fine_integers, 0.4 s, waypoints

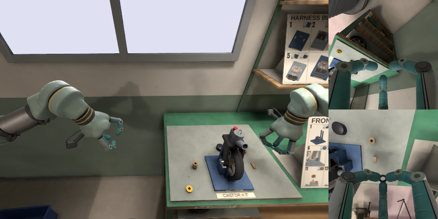R 510 -423 144, 0 0 -100, -34 -94 0, 14, tips 0 -15 133, 12 7 133, -13 7 133. L 465 219 203, 27 -28 -92, 21 95 -23, 28, tips 0 22 133, 19 -11 133, -19 -11 132. Base. Camera 113 5 613, 80 5 -60, 6 -100 0
50955,-42261,14414,-30917,5475,-69,1352,0,-1528,13271,1247,714,13273,-1279,712,13267,46496,21884,20285,2515,28064,-3710,2811,0,2228,13258,1878,-1072,13257,-1928,-1111,13242,0,0,0

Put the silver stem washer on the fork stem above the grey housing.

50014,-31833,26326,-31209,3663,32,0,0,-1182,13049,757,434,12950,-763,455,12943,46492,21906,20276,2515,28062,-3714,2822,0,2275,13246,1886,-1081,13250,-1928,-1150,13206,-5,-8,-4
